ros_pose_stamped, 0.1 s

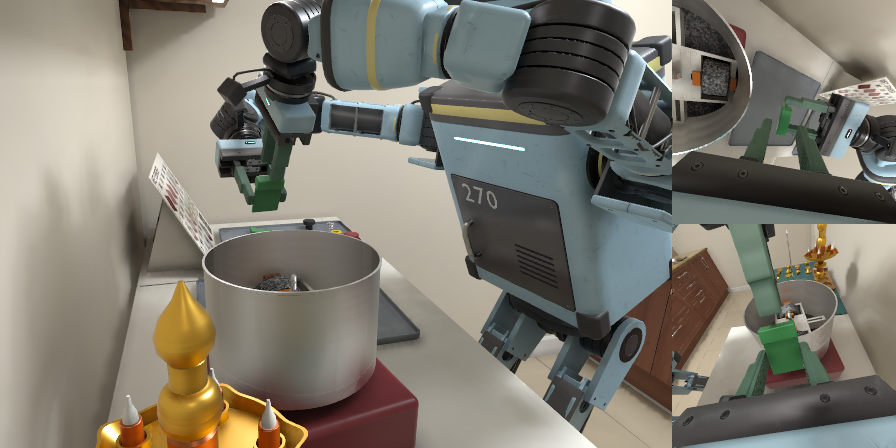R 533 -91 1085, 1 87 -50, 100 0 0, 43. L 534 -51 1142, 1 -49 -87, 1 -87 49, 34. Base. Camera 770 636 1261, -43 -86 -28, -90 44 2
right_pose: {position: {x: 0.5331, y: -0.0913, z: 1.0852}, orientation: {x: -0.613, y: -0.611, z: -0.357, w: 0.353}}
right_gripper: {position: 0.0427}
left_pose: {position: {x: 0.5337, y: -0.0512, z: 1.1418}, orientation: {x: 0.968, y: 0.006, z: 0.003, w: 0.252}}
left_gripper: {position: 0.0344}
base: {forward: 0.0000, left: 0.0000, turn_left: 0.000}

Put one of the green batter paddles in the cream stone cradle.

right_pose: {position: {x: 0.5332, y: -0.0915, z: 1.0853}, orientation: {x: -0.613, y: -0.610, z: -0.357, w: 0.353}}
right_gripper: {position: 0.0328}
left_pose: {position: {x: 0.5337, y: -0.0609, z: 1.1264}, orientation: {x: 0.969, y: 0.005, z: 0.004, w: 0.248}}
base: {forward: 0.0000, left: 0.0001, turn_left: 0.000}
